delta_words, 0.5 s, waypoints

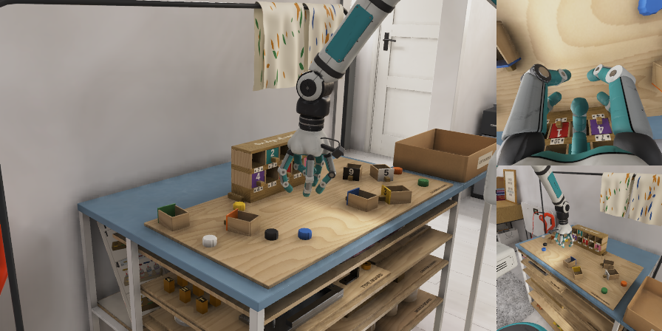R 147 410 1162, -4 100 5, -95 -5 32, 48, tips 0 -35 147, 33 -11 147, 24 33 147, 13 -17 93, -39 -13 146. Base. Camera 487, 0 30 96, 100 -1 0

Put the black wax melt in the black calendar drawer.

R left 90 near 162 tipnear 3 ccw 2 tipright 2 open 1t500500499i501500500m500501500r500500500l500500500 B500500500
